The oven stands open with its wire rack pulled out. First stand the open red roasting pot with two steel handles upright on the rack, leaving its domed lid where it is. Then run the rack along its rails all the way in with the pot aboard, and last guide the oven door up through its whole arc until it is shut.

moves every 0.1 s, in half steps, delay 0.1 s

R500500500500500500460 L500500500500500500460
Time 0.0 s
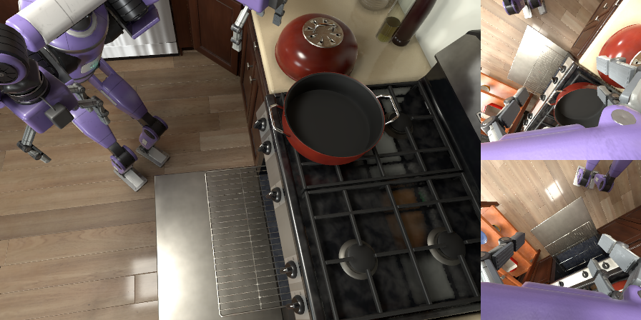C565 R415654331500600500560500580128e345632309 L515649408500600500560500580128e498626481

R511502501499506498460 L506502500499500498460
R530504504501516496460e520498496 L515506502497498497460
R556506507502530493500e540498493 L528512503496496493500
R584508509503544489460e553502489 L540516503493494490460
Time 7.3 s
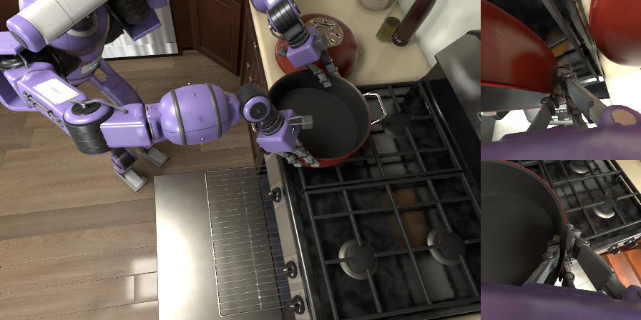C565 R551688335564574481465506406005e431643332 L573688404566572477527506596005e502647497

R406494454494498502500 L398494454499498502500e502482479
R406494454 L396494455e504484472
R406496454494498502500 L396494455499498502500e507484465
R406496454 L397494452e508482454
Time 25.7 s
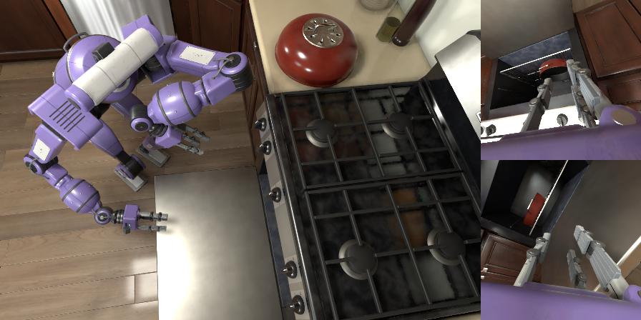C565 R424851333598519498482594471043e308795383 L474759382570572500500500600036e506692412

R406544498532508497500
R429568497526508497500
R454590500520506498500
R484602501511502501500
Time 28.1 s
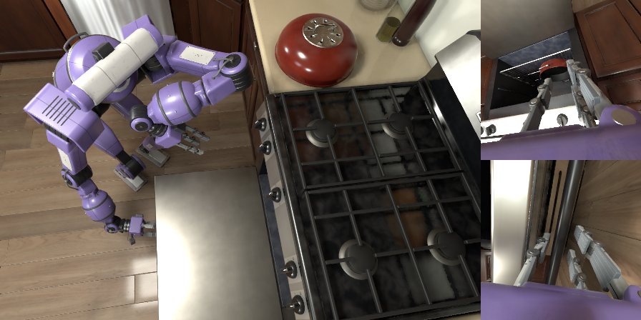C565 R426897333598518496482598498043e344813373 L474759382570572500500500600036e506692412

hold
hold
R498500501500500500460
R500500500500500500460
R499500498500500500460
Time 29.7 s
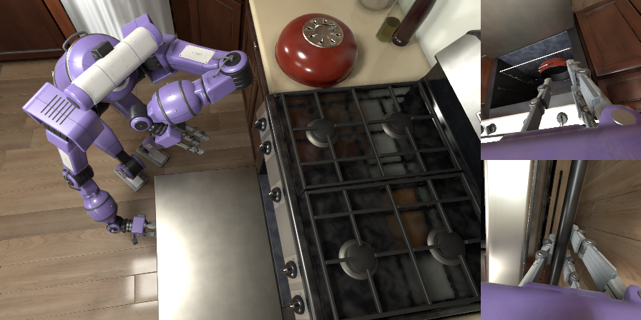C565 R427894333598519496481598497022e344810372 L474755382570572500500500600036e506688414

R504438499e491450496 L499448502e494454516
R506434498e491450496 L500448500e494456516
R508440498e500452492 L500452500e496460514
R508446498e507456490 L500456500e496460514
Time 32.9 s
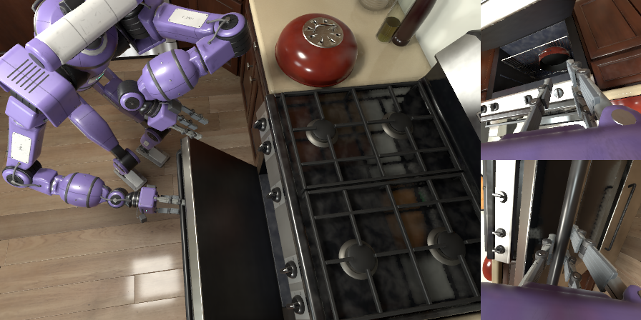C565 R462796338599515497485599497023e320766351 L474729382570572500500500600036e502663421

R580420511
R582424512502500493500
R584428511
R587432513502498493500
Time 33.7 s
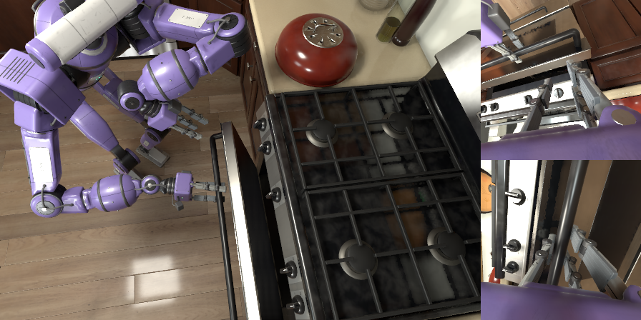C565 R500771343599512497488599498023e357761326 L474729382570572500500500600036e502663421

R596454514
R587460513
R572468511500498494500
R552474506
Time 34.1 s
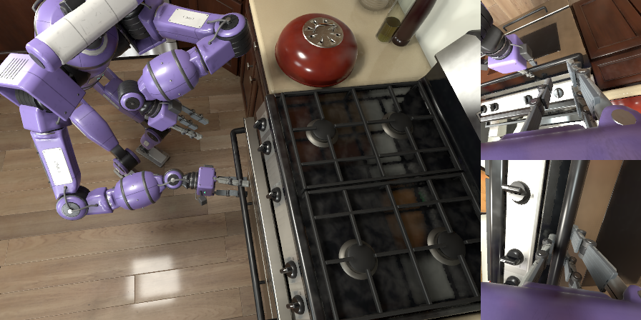C565 R518765346599511497489599498023e373760325 L474729382570572500500500600036e502663421

R535480505
R524484504501502496500
R520484503
R517486501
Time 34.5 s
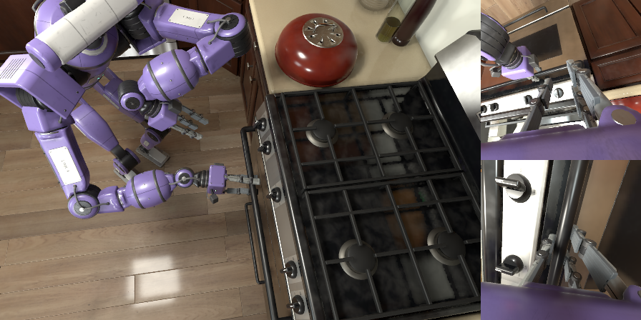C565 R526763347599510497490599498022e384759326 L474729382569572500500500600036e502663421

R513486502
R506488500
hold
hold
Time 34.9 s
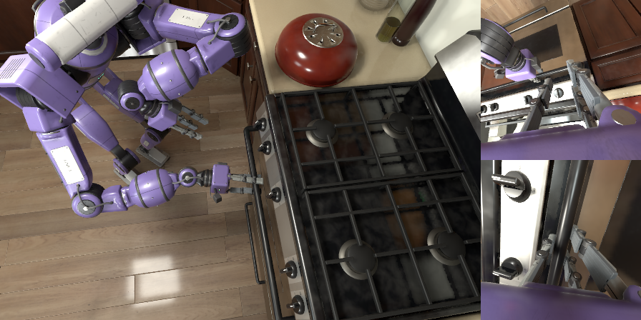C565 R528763347599510497490599499022e385759327 L474729382570572500500500600036e502663421

R502492499501500496522
hold
hold
hold
hold
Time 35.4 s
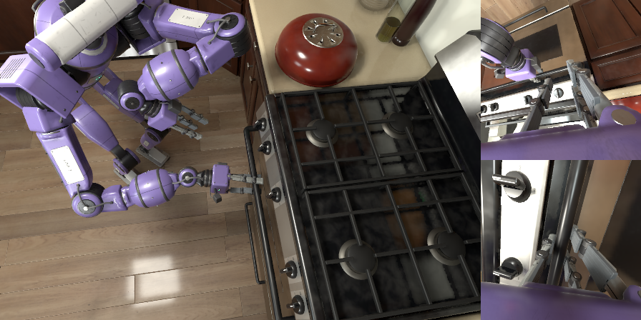C565 R528763347600509497490600499024e385760327 L474729382570572500500500600036e502663421

hold
R496510499
R483506499
R467500501
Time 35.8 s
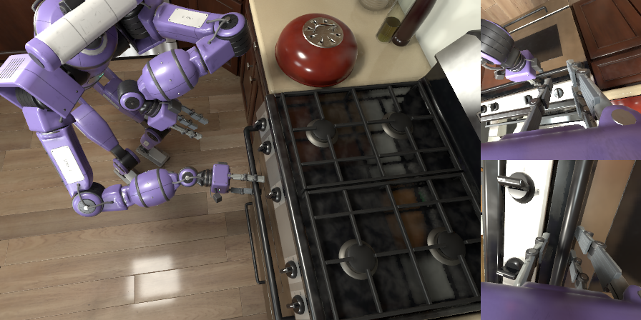C565 R528762348600508497492600499046e384760328 L474729382570572500500500600036e502663421

R446496501
R428496502500500500530
R415494501
R411492502
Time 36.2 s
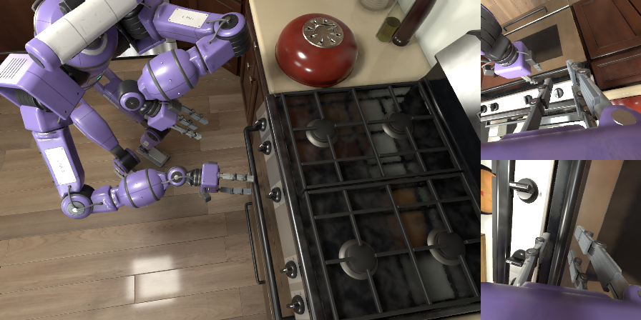C565 R517761348600508497492600499046e375761326 L474729382570572500500500600036e502663421

R416492503
R425494500
R444496499
R463498502
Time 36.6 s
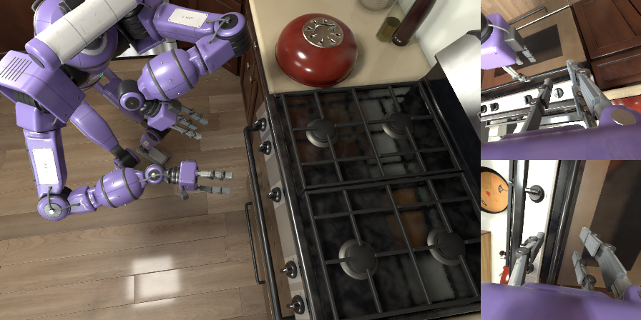C565 R497760348600509497491600499076e354759324 L474729382570572500500500600036e502663421

R484498501
R496500499
hold
hold
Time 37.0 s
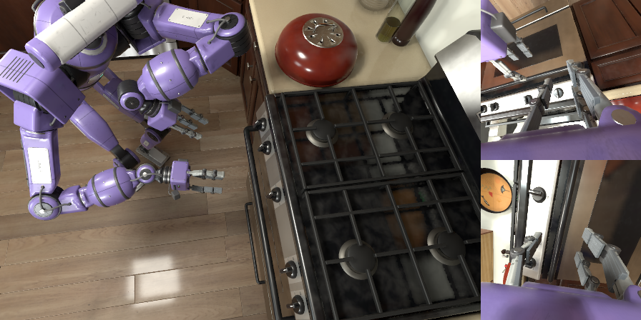C565 R493759348600508497492600499076e352759324 L474729382570572500500500600036e502663421

hold
hold
hold
hold
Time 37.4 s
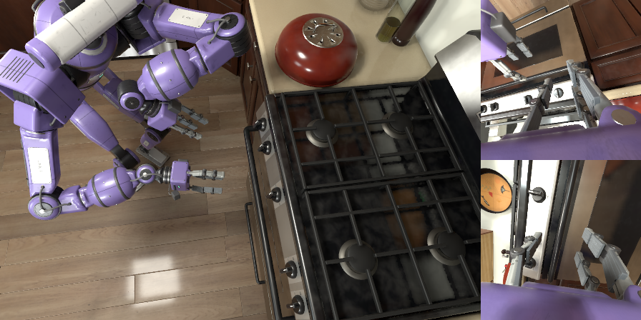C565 R493759348600508497492600499076e352759325 L474729382570572500500500600036e502663421

hold
hold
hold
hold
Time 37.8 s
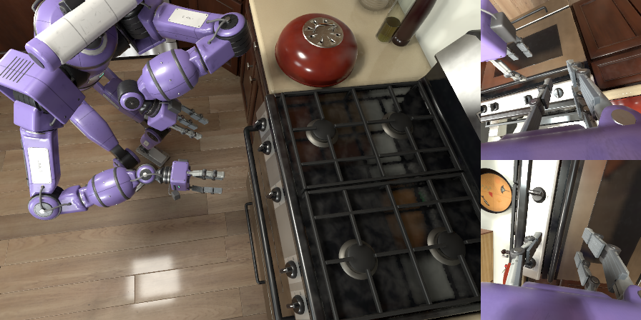C565 R493759348600508497492600499076e352759325 L474729382570572500500500600036e502663421

done
